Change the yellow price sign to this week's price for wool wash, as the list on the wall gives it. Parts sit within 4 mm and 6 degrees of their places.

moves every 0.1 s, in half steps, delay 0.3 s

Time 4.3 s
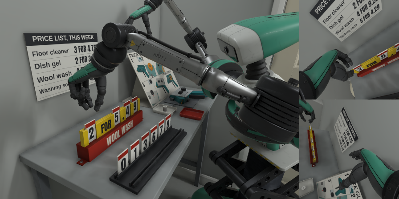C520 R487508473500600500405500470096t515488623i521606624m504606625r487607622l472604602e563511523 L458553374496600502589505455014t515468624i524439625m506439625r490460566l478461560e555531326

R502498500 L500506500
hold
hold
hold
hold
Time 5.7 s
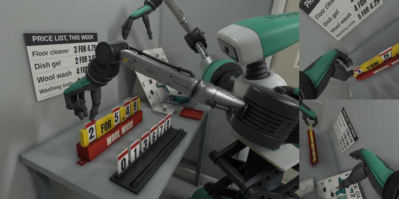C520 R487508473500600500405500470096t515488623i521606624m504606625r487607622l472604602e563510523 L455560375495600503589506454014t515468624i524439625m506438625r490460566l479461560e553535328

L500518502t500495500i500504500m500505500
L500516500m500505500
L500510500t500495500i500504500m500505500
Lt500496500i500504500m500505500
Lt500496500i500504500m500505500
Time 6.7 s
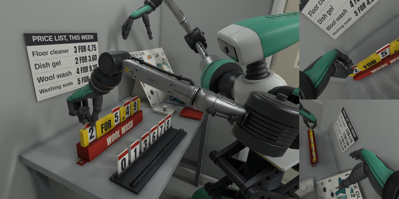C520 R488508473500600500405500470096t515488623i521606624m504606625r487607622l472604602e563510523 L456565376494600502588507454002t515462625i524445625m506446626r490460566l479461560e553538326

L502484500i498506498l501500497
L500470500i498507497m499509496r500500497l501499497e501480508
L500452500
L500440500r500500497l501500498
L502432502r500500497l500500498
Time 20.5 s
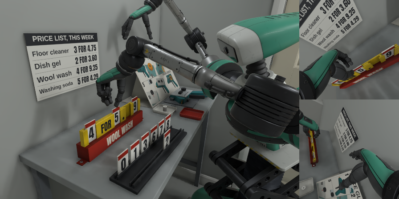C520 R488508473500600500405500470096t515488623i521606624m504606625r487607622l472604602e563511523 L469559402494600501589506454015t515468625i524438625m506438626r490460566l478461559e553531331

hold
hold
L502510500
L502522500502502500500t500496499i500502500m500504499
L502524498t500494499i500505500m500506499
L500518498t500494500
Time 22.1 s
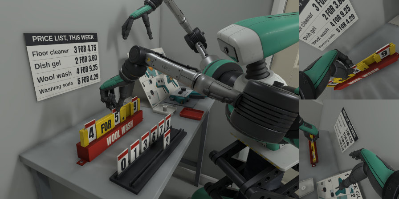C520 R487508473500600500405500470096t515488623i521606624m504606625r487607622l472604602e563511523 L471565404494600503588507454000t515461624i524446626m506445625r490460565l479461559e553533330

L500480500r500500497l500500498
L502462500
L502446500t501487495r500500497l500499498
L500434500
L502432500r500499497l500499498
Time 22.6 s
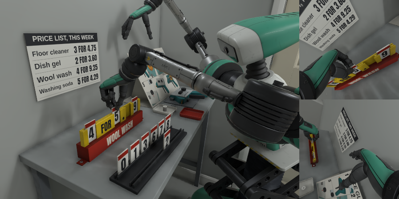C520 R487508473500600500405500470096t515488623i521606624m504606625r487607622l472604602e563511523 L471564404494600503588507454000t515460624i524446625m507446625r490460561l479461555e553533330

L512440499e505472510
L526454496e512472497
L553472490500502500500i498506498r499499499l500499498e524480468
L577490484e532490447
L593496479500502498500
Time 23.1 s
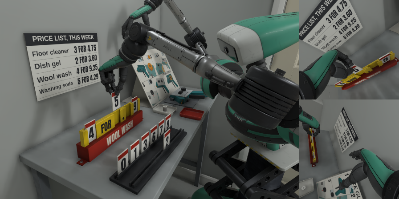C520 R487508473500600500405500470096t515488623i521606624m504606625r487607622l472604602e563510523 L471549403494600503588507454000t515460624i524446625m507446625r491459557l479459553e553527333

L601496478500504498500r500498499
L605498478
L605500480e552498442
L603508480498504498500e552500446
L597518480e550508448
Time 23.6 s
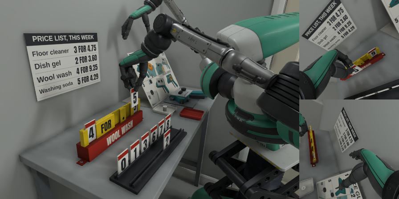C520 R487508473500600500405500469096t515488623i521606624m504606625r487607622l472604602e563511523 L490545400494600503587507452000t515460624i524446625m507446625r490458556l478458551e562525321

L583538483500504498500e545514454
L567564487
L545584490500502498500
L530590494500502498500
L516578497500502498500
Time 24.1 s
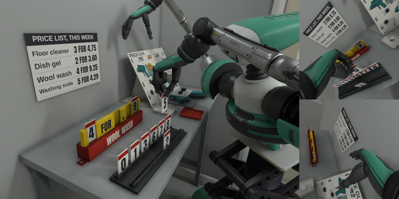C520 R488508473500600500405500469096t515488623i521606624m504606625r487607622l472604602e563511523 L514549395493600502586507450000t515460624i523446625m507446625r490457556l478458551e575526307

L506558500
L502534500
L500516500
hold
hold
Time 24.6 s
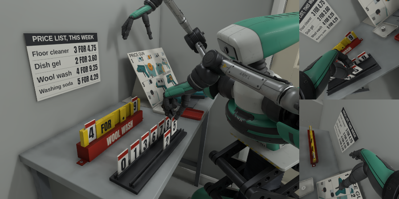C520 R487508473500600500405500470096t515488623i521606624m504606625r487607622l472604602e563511523 L522568393495600503585506448000t515460624i524446625m507446625r490457556l478458551e578534301

hold
L502500500500502502500
L504504498498504504500
L504510498498504506500m499507497
L502512498
L502512500
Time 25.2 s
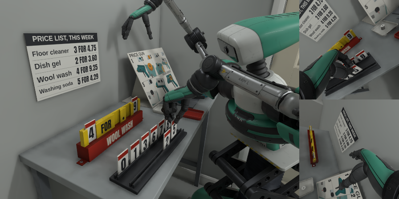C520 R487508473500600500405500470096t515488623i521606624m504606625r487607622l472604602e563510523 L522571393494600503585507448000t515460624i524446625m507446625r490457556l478458551e578535301

L500512500
L500512500
L500510500e504496498
L500506500e502496500
hold
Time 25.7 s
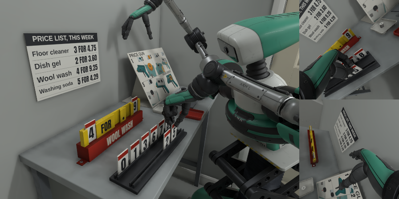C520 R488508473500600500405500470096t515488623i521606624m504606625r487607622l472604602e563510523 L522574393492600502584508447000t515460624i523446625m506446625r490457556l478458551e579537300

hold
hold
L502502500t501492498i499504499m500504498
Lt500499500i500501500m500501500
Lt500501500i500499500m500499500
Lt500501500i500498500m500498500
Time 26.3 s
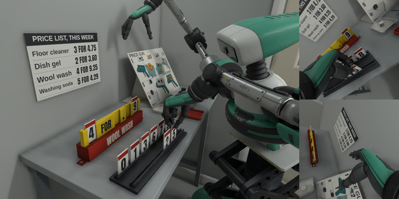C520 R487508473500600500405500470096t515488623i521606624m504606625r487607622l472604602e563511523 L522575393492600502584508447000t515460624i523446625m506446625r490457556l478458551e579537300

Lt500502500i500497500m500497500
L500498500t500502500i500497500m500497500
L500488500t500505500i500495500m500495500r500502502l500501502
L500476498t500505500r500501504l500501503
L495468492m500497500r500502507l501502506
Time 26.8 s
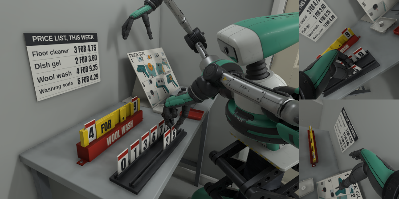C520 R487508473500600500405500470096t515488623i521606624m504606625r487607622l472604602e563511523 L522575393492600502584508447004t515462625i524443626m506444625r490457556l478458551e579537300

L489468483502498498500m500498500r500501506l501502505
L477478466502498496500r500501503l500500502
L470492452502498496500r500500502l500500502
L470500452r500500502
L477504464500498498500l501501503
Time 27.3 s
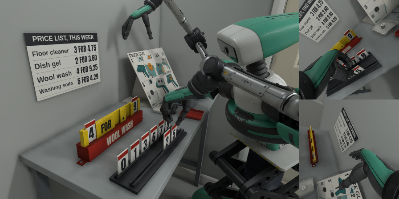C520 R488508473500600500405500470096t515488623i521606624m504606625r487607622l472604602e563511523 L521570391492600502584508447014t515468625i524438626m506439625r490459562l479461556e580536300

L488506481r500500502l500500502
L498506494
L500504500l500500501
hold
hold
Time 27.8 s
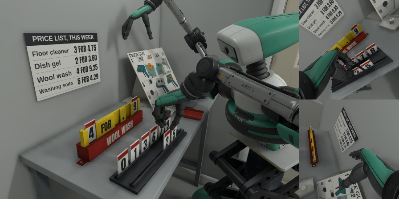C520 R487508473500600500405500470096t515488623i521606624m504606625r487607622l472604602e563511523 L515570382495600503585506448015t515468625i524438626m506438625r490459565l479461559e584539297

hold
L500512500
L498522500t500497500i500503500m500503500e502504498
L500526498t500495500i500505500m500505500e506504496
L500518498t500495500i500506500
L500510500t500495500i500506500m500505500
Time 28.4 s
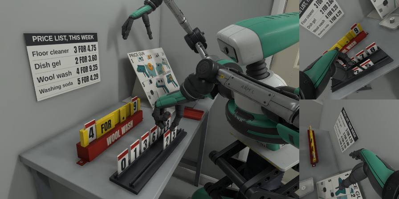C520 R488508473500600500405500470096t515488623i521606624m504606625r487607622l472604602e563511523 L515571382494600503585506448015t515468625i524438626m506438625r490459566l478461560e584539297

Lt500495500i500506500m500505500
Lt500495500i500506500m500505500
Lt500499500i500502500m500503500
Lt501493497i499504498m500502498l500500499
Lt501487495i498506497m499504497r500500497l501500497
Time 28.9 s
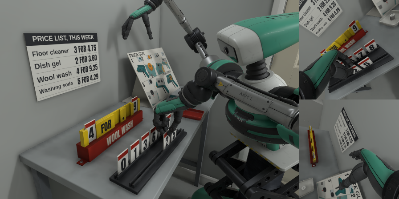C520 R488508473500600500405500470096t515488623i521606624m504606625r487607622l472604602e563511523 L515575382495600503585506448002t515462625i524445626m506445625r490459566l478461560e584540296

Lt502482493i498505497m499505497
Li499505497
Li499505497m500504498r500500497l501499497
L500494500t502484494i499505497
L500484500i499505497r500500497
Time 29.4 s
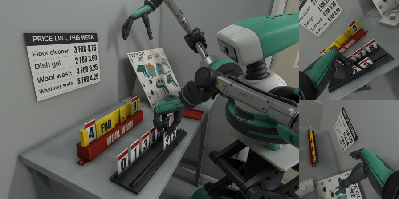C520 R487508473500600500405500470096t515488623i521606624m504606625r487607622l472604602e563511523 L515575382495600503585506448000t515462625i523449626m506447625r490459564l479461557e584540296

L502470500i499505497r500500497l500500498
L502454500
L498430504i498505497r500499497l500500498
L493412509i499503497l500499498
L483402519502498500500e476452530
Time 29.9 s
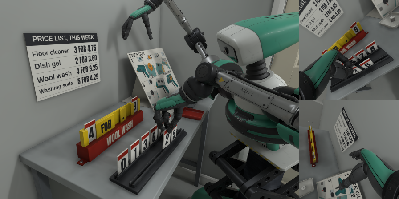C520 R487508473500600500405500470096t515488623i521606624m504606625r487607622l472604602e563511523 L515571382495600503586506449000t514462624i524449626m506446625r490459559l479460554e584539297

L470406532t504484494i499505497m499506497r499499499
L452426552500496500500
L437454567t503486495i498508497r499499499l500499499
L428478578500496502500
L422492584500496502500e434476583
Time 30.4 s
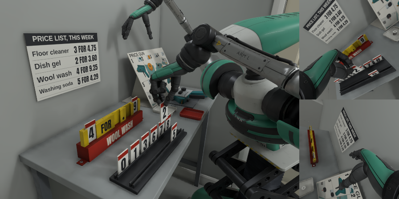C520 R488508473500600500405500470096t515488623i521606624m504606625r487607622l472604602e563511523 L510549386495600503586506449000t515460624i524447625m506445625r490458557l479459552e579530302

L421498587500496502500e441478589
L422500584500496502500
L426506578
L435508567500496504500
L456522548
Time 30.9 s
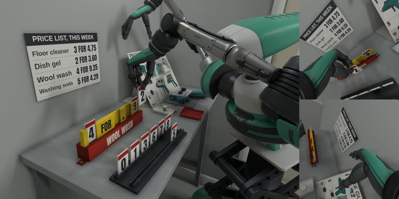C520 R488508473500600500405500470096t515488623i521606624m504606625r487607622l472604602e563511523 L491545407495600503588506452000t515460624i524447625m506446625r490458556l478458551e562522323

L474530526
L489526509502500502500
hold
hold
hold
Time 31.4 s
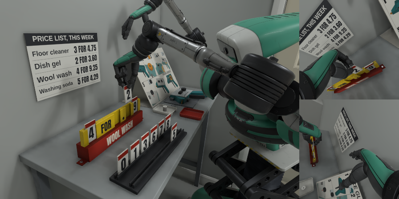C520 R488508473500600500405500470096t515488623i521606624m504606625r487607622l472604602e563511522 L479550419494600502588506454000t515460624i524447625m506446625r490458556l478458551e553524340

L502500500498500502500
L502504500494494506500
L504508500491490511500e510478501
L504510500493492511500e508480501
L502508500e502494500
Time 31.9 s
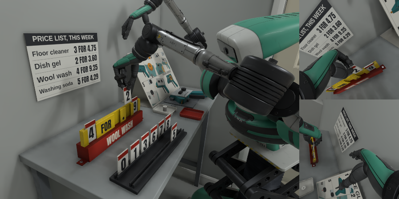C520 R487508473500600500405500470096t515488623i521606624m504606625r487607622l472604602e563511522 L479550419493600502588507454000t515460624i524447625m506446625r490458556l478458551e552524339

L500512500
L500512500
L500508500
hold
hold
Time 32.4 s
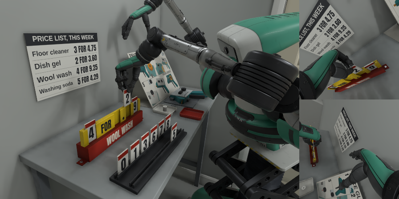C520 R487508473500600500405500470096t515488623i521606624m504606625r487607622l472604602e563511523 L479553419487599498590511457000t515460624i524447625m506446625r490458556l478458551e553522339

hold
L500518500498498498500
L500534500
L502546500
L500544498
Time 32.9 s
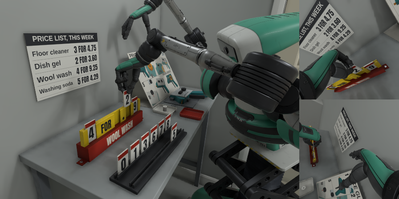C520 R488508473500600500405500470096t515488623i521606624m504606625r487607622l472604602e563511523 L479554419487599498590511457000t515460624i524447625m506446625r490458556l478458551e553523339

L500536498
L500524500t502490497i498507498m500505498
L502512500t501497499i499502499m500502499
L502506500t500501500i500499500m500499500
Lt500501500i500498500m500498500
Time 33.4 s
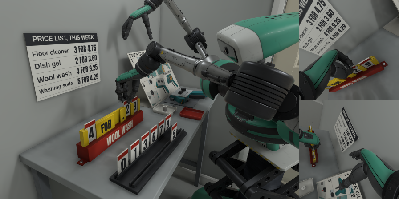C520 R487508473500600500405500470096t515488623i521606624m504606625r487607622l472604602e563511523 L479564419488599497590509458000t515460624i524447625m506446625r490458556l478458551e552526338

Lt500502500i500498500m500498500
Lt500502500i500498500m500498500
Lt500505500i500493500m500495500r500501501l500501501
Lr500503503
Lt500504500r500502506l501502505
L500496500l501501504
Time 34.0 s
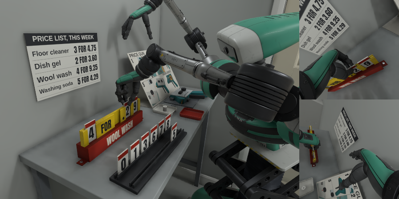C520 R488508473500600500405500470096t515488623i521606624m504606625r487607622l472604602e563511523 L479566419488599497590509458004t515463624i524444626m506443625r490458556l478458551e552527337

L500486500i499500500e502488506
L502474502r500500502l501502503
L507466509502502498500r500500502l501501503
L512468521504504496500
L519480541506506494500r500500502
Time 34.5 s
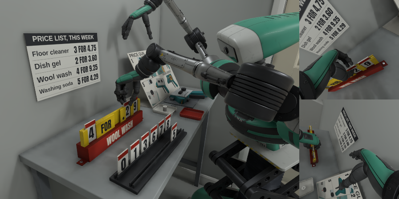C520 R487508473500600500405500470096t515488623i521606624m504606625r487607622l472604602e563511523 L479565419488599497590509458015t515468624i524438626m506439625r490460562l479460555e552526337

L524492554506506494500r500500502l500500501
L524502550506504494500l500500501
L519504537504504496500l500500501
L512506519
L505506508
